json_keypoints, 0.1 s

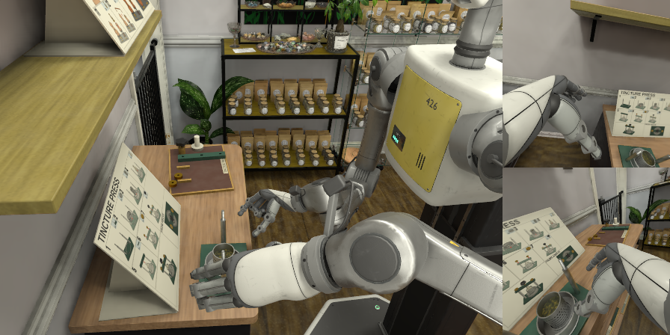R 484 -94 884, 72 21 -66, 28 -96 0, 49, tips 11 6 134, 16 95 136, 7 47 80, -11 44 71. L 562 312 1163, 16 -65 -74, -97 -24 0, 104, tips 9 10 133, 25 -112 135, 6 -113 135, -11 -113 131. Base. Camera 611 691 1600, -14 -82 -56, -99 15 2
{"right": {"points": [397.5, -119.1, 963.5, 474.2, -60.7, 884.2, 493.4, -126.9, 883.9], "thumb": [11.3, 6.3, 134.0], "index": [16.2, 95.5, 135.7], "middle": [6.7, 47.3, 80.0], "ring": [-10.7, 43.8, 70.9]}, "left": {"points": [542.8, 390.3, 1252.2, 502.4, 297.2, 1163.2, 622.5, 327.2, 1163.4], "thumb": [8.8, 10.0, 133.1], "index": [24.9, -112.4, 134.9], "middle": [6.5, -112.6, 135.3], "ring": [-11.4, -113.2, 131.3]}, "base": [0.0, 0.0, 0.000]}

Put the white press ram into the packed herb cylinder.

{"right": {"points": [390.4, -167.0, 963.7, 468.6, -110.4, 884.5, 486.7, -176.9, 884.9], "thumb": [11.6, 6.1, 134.0], "middle": [6.8, 47.3, 80.2], "ring": [-10.7, 43.8, 71.0]}, "left": {"points": [542.7, 390.0, 1252.5, 502.4, 297.0, 1163.4, 622.4, 327.0, 1163.6], "thumb": [8.8, 9.9, 133.1], "middle": [6.5, -112.5, 135.3]}}
